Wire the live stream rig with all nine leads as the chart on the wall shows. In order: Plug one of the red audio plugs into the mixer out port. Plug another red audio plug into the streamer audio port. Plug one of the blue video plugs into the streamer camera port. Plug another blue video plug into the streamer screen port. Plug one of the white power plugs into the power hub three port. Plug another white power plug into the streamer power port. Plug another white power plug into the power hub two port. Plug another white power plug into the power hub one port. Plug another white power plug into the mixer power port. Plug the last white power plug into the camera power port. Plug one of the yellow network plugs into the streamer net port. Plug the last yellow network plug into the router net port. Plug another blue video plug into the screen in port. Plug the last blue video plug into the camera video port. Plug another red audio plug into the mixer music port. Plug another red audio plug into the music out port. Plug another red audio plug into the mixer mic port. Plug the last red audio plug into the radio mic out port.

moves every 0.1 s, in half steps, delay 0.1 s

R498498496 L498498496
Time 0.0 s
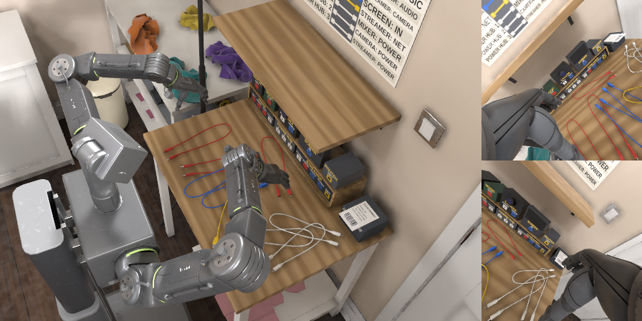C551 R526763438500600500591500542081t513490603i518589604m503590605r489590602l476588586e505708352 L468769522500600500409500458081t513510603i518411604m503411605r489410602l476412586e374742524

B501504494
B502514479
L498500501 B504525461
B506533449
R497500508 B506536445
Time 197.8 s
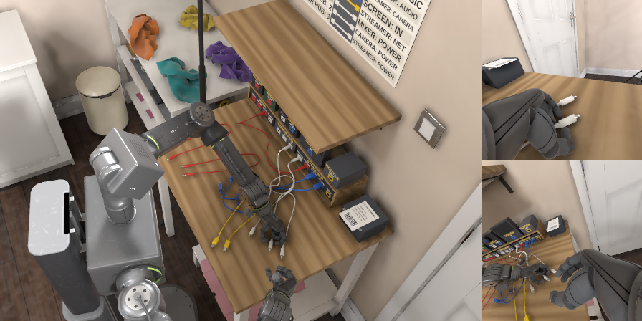C551 R533799392460547579589541521023t512522605i520557605m505557606r492534556l482533550e493760286 L537848438488587452403500524012t514478591i514443592m505463562r492466555l482467550e472778513

hold
L497504499
hold
hold
L497502499i499499500
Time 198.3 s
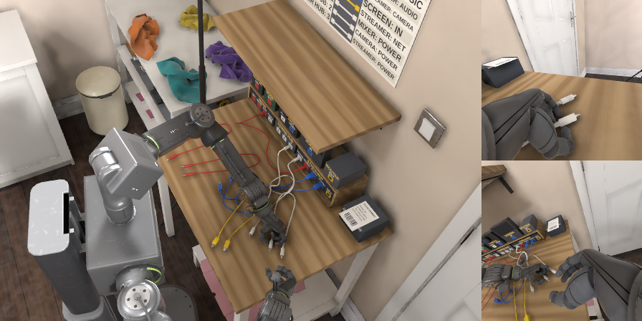C551 R533799392460547579589540521023t512522605i520557605m505557606r492534556l482533550e494760286 L537848438488587452403500524012t515478590i515444591m505463562r492466555l482467550e472778513

L497500499t500497500i500502500
Lt500495500i500505500
hold
Li501505500
Li501505500
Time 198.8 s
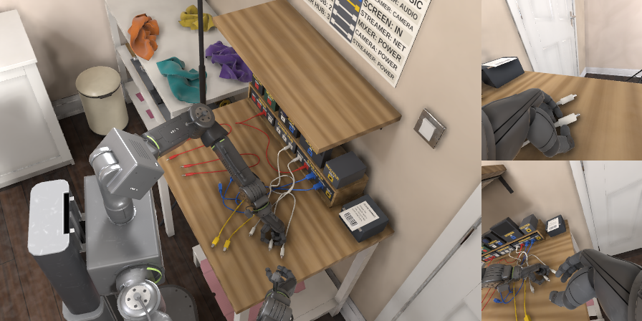C551 R533799392460547579589541521023t512522605i520557605m505557606r492534556l482533550e494761286 L537848438488587452403500524006t515474590i515447591m505463562r492466555l482467550e472778513

hold
Lt499498500i500505500
Lt500500499i500502499
Lt500495498i501506497m500500498r500500498l501500498
Lt501490495i502510494m500500497
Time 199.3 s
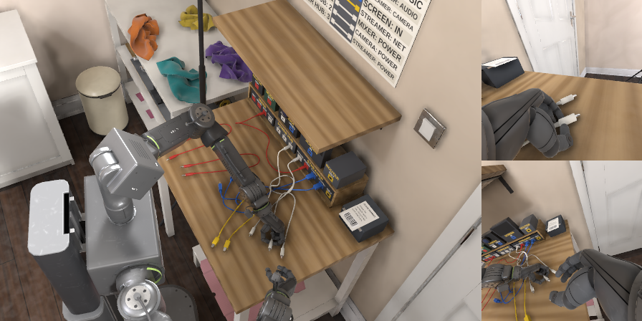C551 R533799392460547579589540521023t512522605i520557605m505557606r492534556l482533550e494760286 L537848438488587452403500524003t515473590i515452592m505463562r492466555l482467550e472778513

Lt501491496i502509495r500500497
Lt500494498i501505498m500500497l501500498
Lt500496499r500500498
Li500504498m500500497r500500498l500500498
Lr500500498l500500498
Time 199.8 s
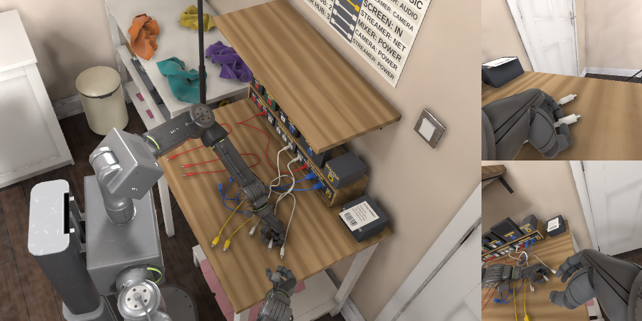C551 R533799392460547579589540521023t512522605i520557605m505557606r492534556l482533550e493760286 L537848438488587452403500524002t515472590i516453591m505463558r492466552l483467547e472778513

Lm500500497r500500498l500500498
hold
L498498501m500500498r500499498l500499498
L498496501
L498490501
L497478499m500499499r499499499l500499499e502482504
L497462499
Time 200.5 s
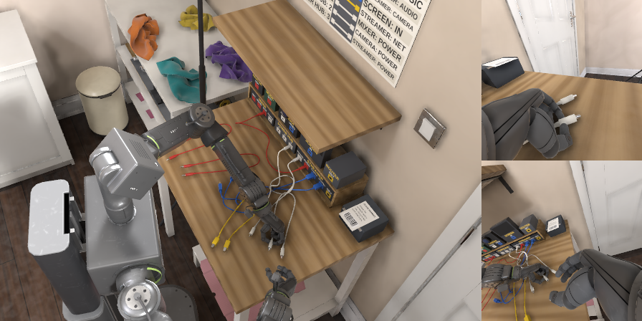C551 R533799392460547579589541521023t512522605i520557605m505557606r492534556l482533550e493760286 L537847438488587452403500524002t514472590i516453591m505463554r492466548l482466544e472777513

L496440502
L498422505500496500500
L496420517500488500500
L496430530501480502500t501495498i501505498r500499499
L495452548502470504500t501494497i501506497
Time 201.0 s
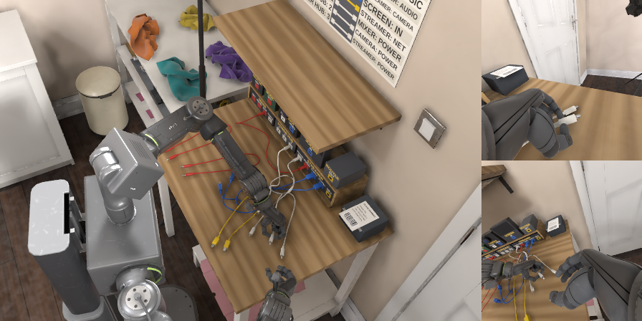C551 R533799392460547579589541521023t512522605i520557605m505557606r492534556l482533550e493761286 L537835439490587452402500520002t514472590i516453591m505462553r491465547l482465543e468771516

L496474561502460504500t501493497i501507496
L495488570502454504500t501492496i501508495
L495496574502452504500t500495498i500505497
L495496574502450504500t500496498i500504498e457504521
L495498574502450506500
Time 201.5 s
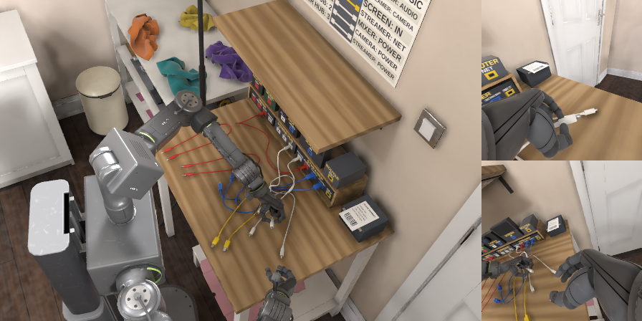C551 R533799392460547579589541521023t512522605i520557605m505557606r492534556l482533550e493761286 L537831452501588452400497493002t514472590i515453591m505462553r491464547l482465543e459772522

L495498574502450506500
L495500574502450506500t501494498i501506497
L495500574502450504500t501493497
L495498574502450504500t501494498
L495500574502450504500t501493497
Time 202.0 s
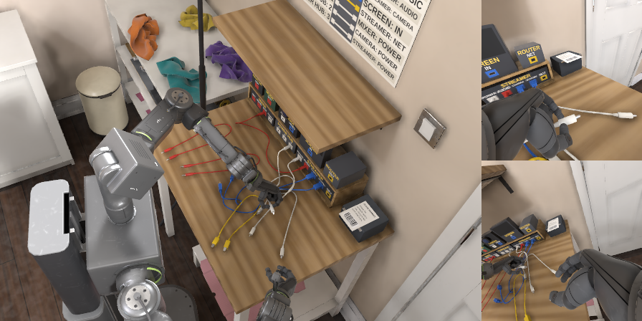C551 R533799392460547579589541521023t512522605i520557605m505557606r492534556l482533550e494760286 L537831466514588455408494460002t514472590i515453591m505462553r491464547l482465543e452772524

L495498574502450506500t501492497i501508496
L495500574501450506500t501491496i502509495
L495500574500450504500t501490495i502510494
L494498572500450504500e489494505
L495498574500450504500t501491496i500509495e493494503
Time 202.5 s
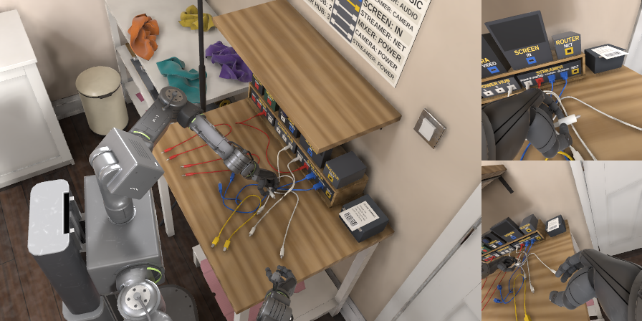C551 R533799392460547579589541521023t512522605i520557605m505557606r492534556l482533550e494760286 L536831481525589461427491432002t514472590i517453591m505462553r491464547l482465543e448773526

L494498572500450504500t501492496i499508495e498494501
L494500572498450505500t502491496i501509495
L494500572498450505500t502490495i502510494
L495498574498450505500t501491496i501508495
L497498573498450505500t501492497i498507496
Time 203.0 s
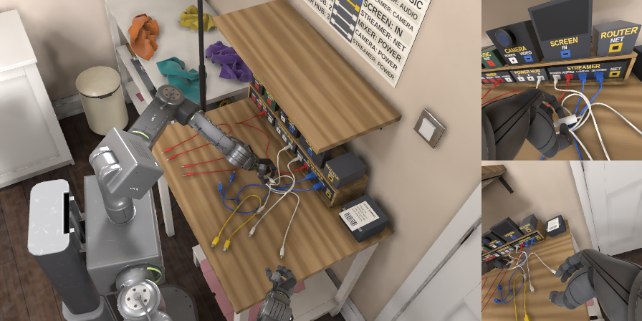C551 R533799392460547579589540521023t512522605i520557605m505557606r492534556l482533550e494760286 L536831496533589470454488412002t514472590i519453591m505462553r491464547l482465543e447772526

L497498573498450505500t502494497i499506496
L496498571497450503500t502492496i501507496
L496498571497450503500t502491496i501508496
L496498571499448503500t501492496i501507496
L494498572497448503500t501494497i501506497e514498496
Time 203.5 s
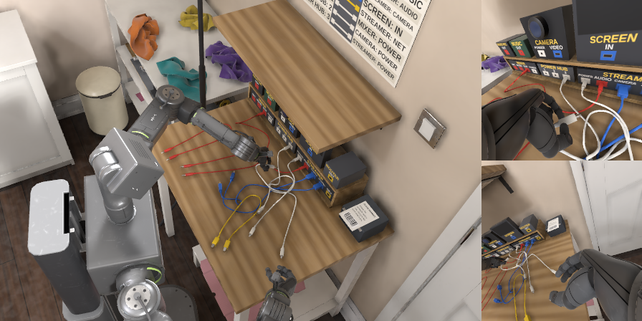C551 R533799392460547579589541521023t512522605i520557605m505557606r492534556l482533550e494760286 L536831510539590480486485402002t515472590i516453591m505462553r491464547l482465543e448772526

L496498571497450503500t501495498i501505497e515496495
L496498571497450503500e522488495
L496500571497450503500t500496499i499504498e524486494
L494500572496450502500t500495498i500505497e524486494
L496498571496450502500t501494498i501506497e527482493
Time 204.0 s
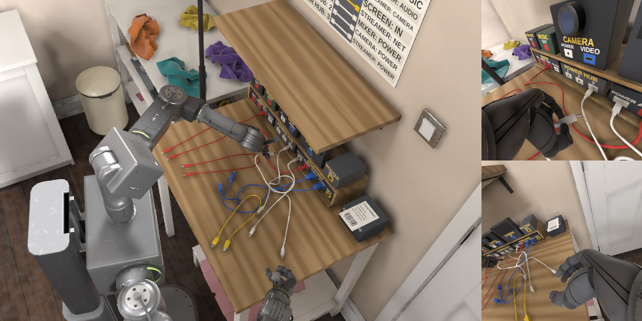C551 R533799392460547579589541521023t512522605i520557605m505557606r492534556l482533550e494760286 L535831525542591492520482404002t515472590i516453592m505462553r491464547l482465543e451770525

L498498571496450502500t500495498i501505498e533478490
L503504566496454502500e540476487
L511510561498462501500t501494497i501506496e545484483
L522520551500474500500t501493497i501507496e550490478
L531530541500484500500t501492496i502508495e556500473
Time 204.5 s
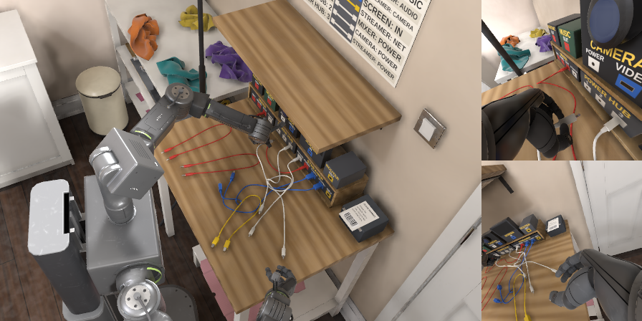C551 R533799392460547579589540521023t512522605i520557605m505557606r492534556l482533550e493761286 L536832538542591502548480415002t515472590i516453592m505462553r491464547l482465543e458766523

L539538533t501491496i502509495e556508469
L540538526t501490495i502510494
L535532520
L524526511t502488495i497510494
L513516505
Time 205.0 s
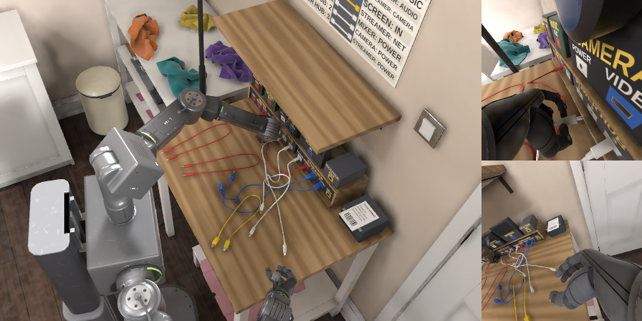C551 R533799392460547579589541521023t512522605i520557605m505557606r492534556l482533550e493760286 L543839545541591504553480417001t514472590i522454591m505462553r491464547l482465543e467769517

Lt503490495i497509495
Lt503494497i501506497m500500499
Lt502495498i501505498
L498498501
hold
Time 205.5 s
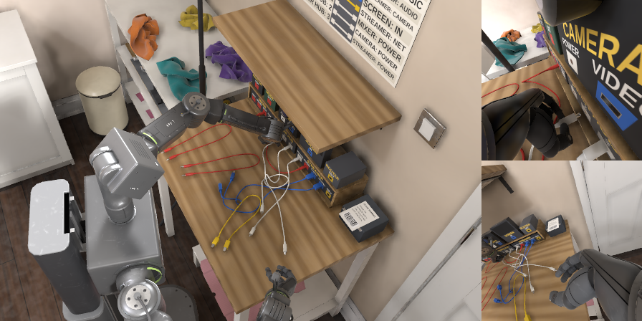C551 R533799392460547579589540521023t512522605i520557605m505557606r492534556l482533550e493760286 L545841545541591504552480417002t515472590i516453592m505462552r491464547l482465543e468770517

Lm500500501
hold
Li501506496
L503498501503504497500t500493497i501507496
L505496502504508494500
L506496504504508494500
